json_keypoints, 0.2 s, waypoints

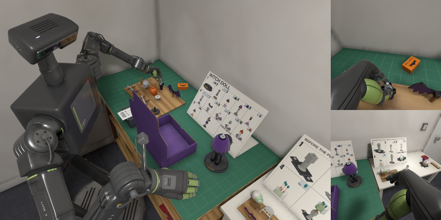R 472 -233 349, 1 50 -86, 100 0 1, 96, tips 15 -12 123, 21 106 124, 4 106 125, -13 107 122, -28 104 102. L 303 661 86, 47 -16 -87, -31 -95 1, 1, tips 15 -36 124, 16 -60 125, 6 -44 72, -10 -40 64, -21 -39 58. Base. Camera 485 -584 954, -9 73 -68, 99 11 -1
{"right": {"points": [471.1, -293.7, 452.2, 414.1, -232.9, 348.1, 530.1, -233.5, 349.0], "thumb": [14.9, -12.0, 123.1], "index": [21.1, 105.7, 124.2], "middle": [3.9, 106.3, 125.3], "ring": [-12.5, 106.7, 121.6], "little": [-28.1, 104.4, 102.2]}, "left": {"points": [246.5, 680.5, 189.4, 300.1, 651.0, 85.6, 306.6, 671.2, 85.4], "thumb": [15.3, -35.5, 124.2], "index": [15.7, -59.9, 125.0], "middle": [6.2, -43.7, 72.4], "ring": [-9.9, -40.2, 64.0], "little": [-21.5, -39.5, 57.8]}, "base": [0.0, 0.0, 0.000]}

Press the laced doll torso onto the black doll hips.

{"right": {"points": [471.4, -293.8, 452.0, 414.4, -233.0, 348.0, 530.4, -233.6, 348.8]}, "left": {"points": [246.0, 679.9, 192.0, 299.7, 651.0, 88.1, 305.8, 670.0, 87.9], "thumb": [15.5, -42.5, 121.7], "index": [16.7, -54.3, 123.7], "middle": [6.2, -43.7, 69.5], "ring": [-9.9, -40.7, 59.9], "little": [-20.6, -39.9, 55.1]}}
